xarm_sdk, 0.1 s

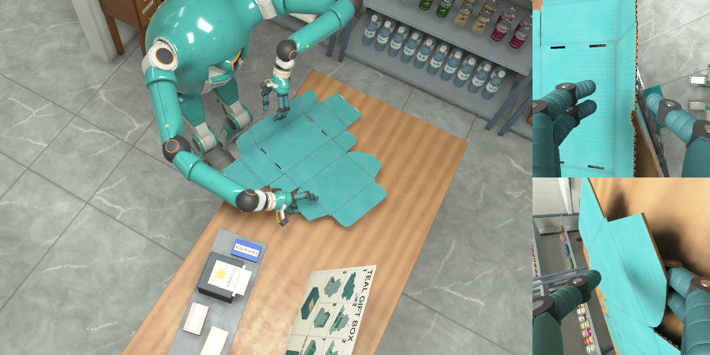R 761 -119 56, 40 80 -45, -20 -40 -90, 43, tips 0 -30 146, 12 29 147, -12 33 147. L 427 -8 96, 23 -41 -88, -96 2 -26, 52, tips 0 35 145, 12 -34 147, -12 -34 147. Base. Camera 1151 -694 1572, -32 31 -89, 63 78 4
right.set_servo_cartesian([761.1, -118.8, 56.2, -116.4, 0.2, -26.9])
right.set_gripper_position(292)
right.move_thumb(0.0, -29.7, 145.7)
right.move_index(11.5, 29.0, 146.6)
right.move_middle(-11.5, 32.6, 146.8)
left.set_servo_cartesian([427.2, -8.1, 96.5, -163.4, -22.8, -97.7])
left.set_gripper_position(348)
left.move_thumb(0.0, 35.1, 145.3)
left.move_index(11.5, -33.7, 146.5)
left.move_middle(-11.5, -33.6, 146.7)
base.move(0.0, 0.0, 0.0)

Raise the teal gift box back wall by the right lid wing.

right.set_servo_cartesian([761.2, -119.1, 56.2, -116.5, 0.2, -27.0])
right.set_gripper_position(258)
right.move_thumb(0.0, -25.9, 145.7)
right.move_index(11.5, 28.0, 146.5)
right.move_middle(-11.5, 30.6, 146.8)
left.set_servo_cartesian([427.9, 5.5, 117.3, -161.7, -17.3, -105.7])
left.set_gripper_position(399)
left.move_thumb(0.0, 38.3, 145.2)
left.move_index(11.5, -37.9, 146.3)
left.move_middle(-11.5, -37.6, 146.6)
base.move(0.0, -0.1, 0.0)
